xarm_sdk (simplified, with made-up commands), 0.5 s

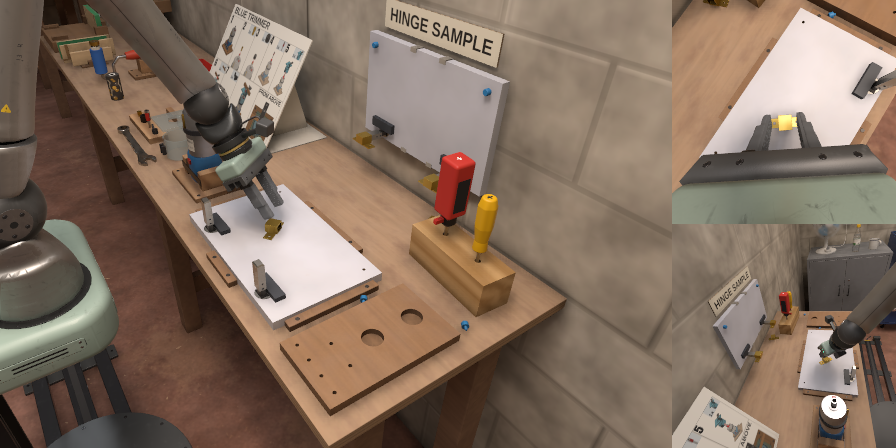R 453 -37 76, 30 -39 -87, -80 -60 -1, 35. Camera 90 -778 624, 46 67 -58, 83 -56 1
arm.set_servo_cartesian([452.9, -36.6, 76.0, -179.6, -29.8, -53.0])
arm.set_gripper_position(273)

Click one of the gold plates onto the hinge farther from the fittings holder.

arm.set_servo_cartesian([453.1, -37.8, 65.9, -179.6, -29.8, -52.9])
